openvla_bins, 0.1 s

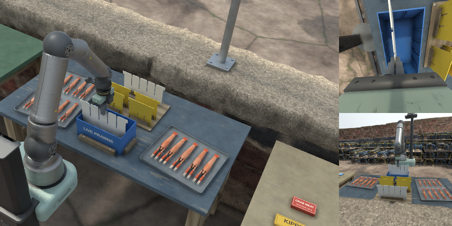R -311 -6 1763, -11 74 67, 45 -56 69, 2. Base. Camera 1401, 11 -74 -67

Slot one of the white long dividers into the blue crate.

127 137 137 128 128 128 0 128 128 128
